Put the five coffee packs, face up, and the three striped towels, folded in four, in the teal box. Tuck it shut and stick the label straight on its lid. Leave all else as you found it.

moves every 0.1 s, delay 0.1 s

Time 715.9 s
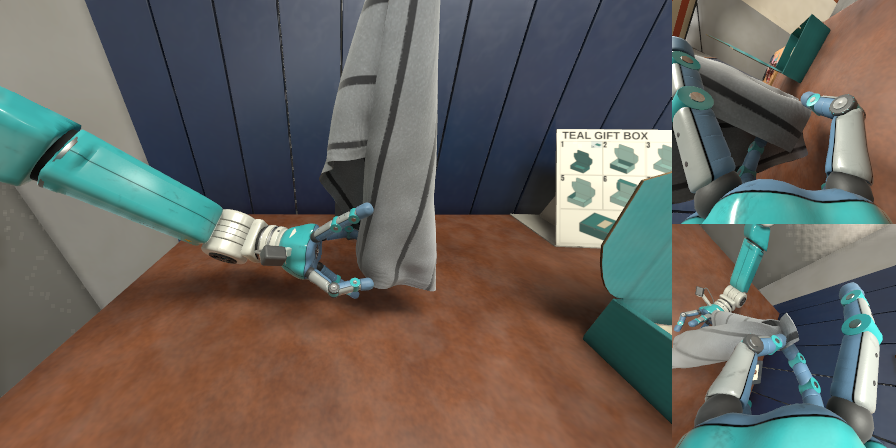C528 R521463319416547527516473595000t500495622i575500622m500505622r424500622e625443263 L512552313597507478477527407053t500533623i596500608m500467623r404500608e420497292 E500528

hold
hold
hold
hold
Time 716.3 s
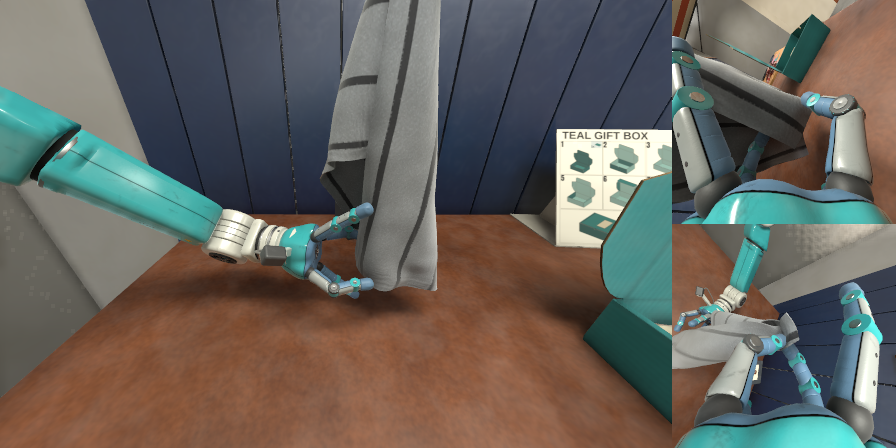C528 R521463319416547527516473595000t500495622i575500622m500505622r424500622e625443263 L512552313597507478477527407053t500533623i596500608m500467623r404500608e420497292 E500528

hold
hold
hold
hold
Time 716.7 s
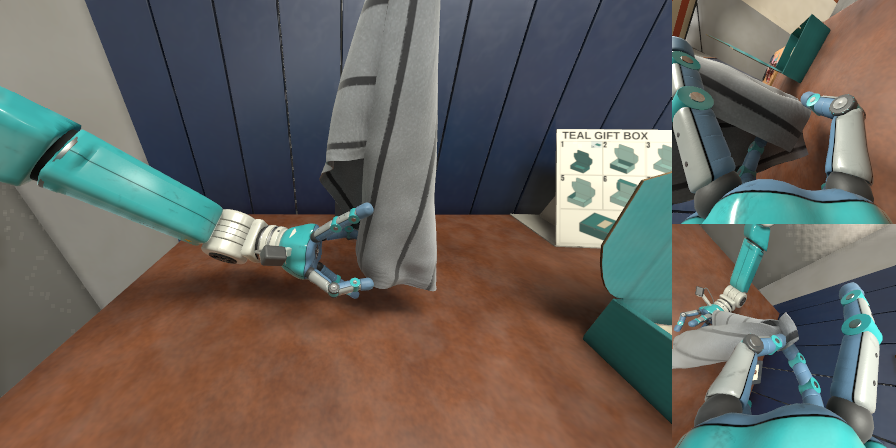C528 R521463319416547527516473595000t500495622i575500622m500505622r424500622e625443263 L512552313597507478477527407053t500533623i596500608m500467623r404500608e420497292 E500528

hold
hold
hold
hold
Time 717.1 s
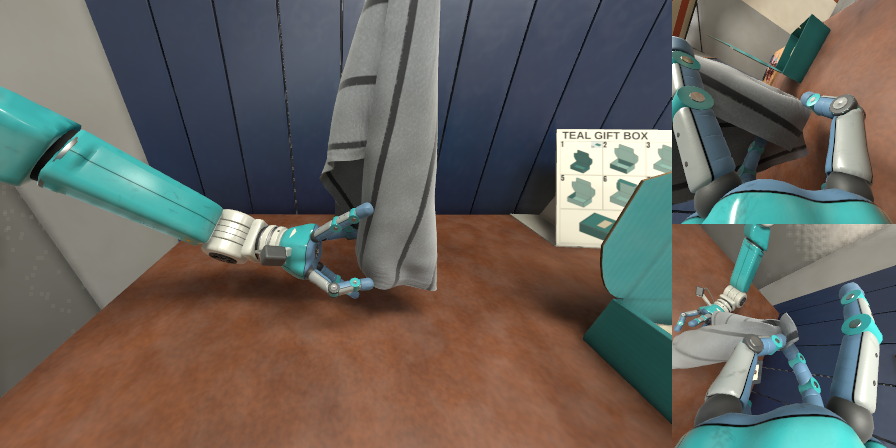C528 R521463319416547527516473595000t500495622i575500622m500505622r424500622e625443263 L512552313597507478477527407053t500533623i596500608m500467623r404500608e420497292 E500528

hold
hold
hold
Lt500494500m500505500
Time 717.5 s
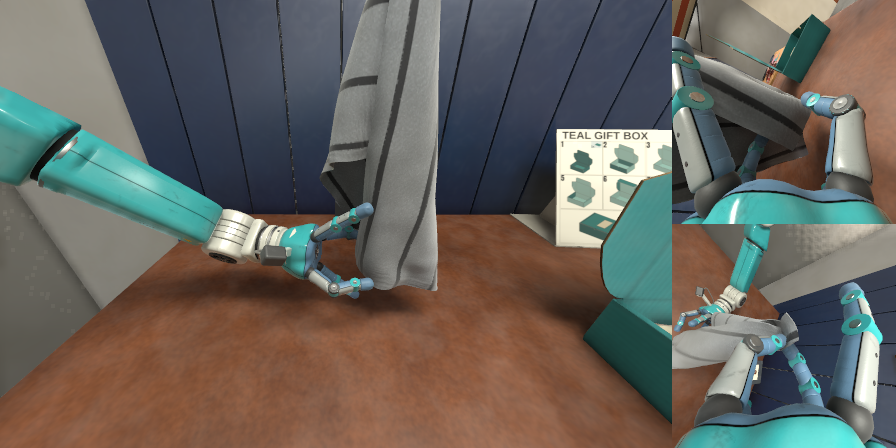C528 R521463319416547527515473595000t500495622i575500622m500505622r424500622e625443263 L512552313597507478477527407053t500533623i596500608m500467623r404500608e420497292 E500528

L500499498
L500499497t500494500m500505500
Lt500494500m500505500
L500498498t500494500m500505500
